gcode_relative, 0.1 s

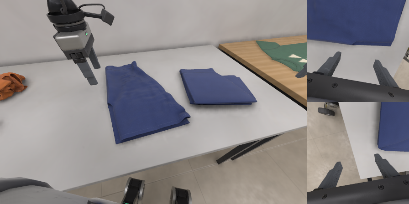R 416 -368 1007, 0 -1 -100, 92 39 0, 79. L 388 249 987, 1 -3 -100, -93 -38 0, 79. Base. Head 10 48. Camera 118 14 1189, 66 12 -74, 17 -98 0

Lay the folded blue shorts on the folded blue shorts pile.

T1 G91 G1 X7.4 Y21.4 Z-2.6 A0.3 B0.2 C0.9 S78.6
T2 G91 G1 X2.0 Y0.3 Z-4.1 A-0.8 B0.0 C0.8 S79.2
